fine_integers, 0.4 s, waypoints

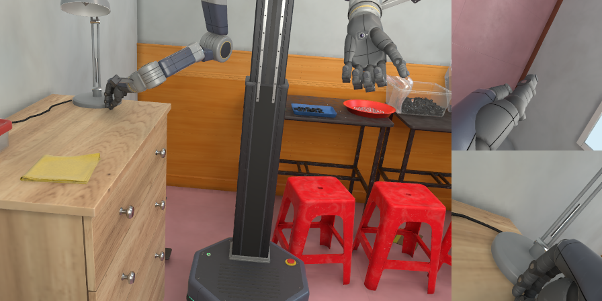R 146 -529 967, -21 -39 -90, -60 -67 44, 0, tips 15 40 124, 24 50 125, 6 49 125, -10 41 61, -21 40 55. L 750 134 1276, 94 -33 2, -12 -27 96, 0, tips 65 -96 79, 23 -80 105, 5 -84 111, -13 -78 106, -32 -69 91. Camera 1514 -71 1371, -93 -4 -36, -7 100 6
14570,-52874,96712,25157,-9338,-916,0,1535,4045,12383,2353,4992,12488,619,4902,12468,-975,4094,6053,-2125,4020,5470,75004,13355,127556,14999,7530,11886,0,6464,-9555,7939,2327,-8034,10474,499,-8396,11126,-1326,-7786,10556,-3214,-6879,9075

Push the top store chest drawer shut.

11942,-53494,96768,25140,-9338,-856,0,1544,4417,12279,2395,4926,12513,574,4857,12413,-984,4115,6041,-2095,4017,5465,74892,13456,127610,14989,7526,11896,0,6427,-9597,7928,2330,-8046,10478,496,-8407,11128,-1345,-7720,10533,-3218,-6889,9079
